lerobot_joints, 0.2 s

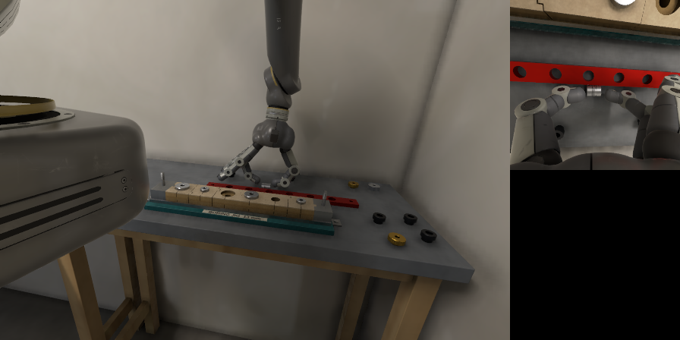R joints 19 45 19 102 -32 53 -114, 560 -33 20, -17 2 -98, -33 94 8, 31, tips 0 -28 158, 30 119 162, 0 26 160, -30 125 157. Torso joints 816. Base. Camera 15 -262 268, 85 41 -33, 45 -89 5
{"j1.pos": 18.8, "j2.pos": 45.3, "j3.pos": 18.8, "j4.pos": 102.3, "j5.pos": -32.2, "j6.pos": 53.4, "j7.pos": -113.7, "grip.pos": 20, "thumb_x.pos": 0.0, "thumb_y.pos": -28.0, "thumb_z.pos": 157.9, "index_x.pos": 30.3, "index_y.pos": 118.7, "index_z.pos": 162.2, "middle_x.pos": 0.0, "middle_y.pos": 26.1, "middle_z.pos": 159.9, "ring_x.pos": -30.3, "ring_y.pos": 124.7, "ring_z.pos": 156.9, "t1.pos": 816.4, "forward.pos": 0.0, "left.pos": 0.0, "turn_left.pos": 0.0}

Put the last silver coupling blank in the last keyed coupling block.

{"j1.pos": 18.8, "j2.pos": 45.2, "j3.pos": 18.9, "j4.pos": 102.3, "j5.pos": -32.2, "j6.pos": 53.3, "j7.pos": -113.7, "grip.pos": 13, "thumb_x.pos": 0.0, "thumb_y.pos": -20.0, "thumb_z.pos": 157.9, "index_x.pos": 30.3, "index_y.pos": 124.3, "index_z.pos": 156.5, "middle_x.pos": 0.0, "middle_y.pos": 18.1, "middle_z.pos": 160.0, "ring_x.pos": -30.3, "ring_y.pos": 124.6, "ring_z.pos": 157.0, "t1.pos": 816.4, "forward.pos": -0.2, "left.pos": 0.0, "turn_left.pos": 0.0}
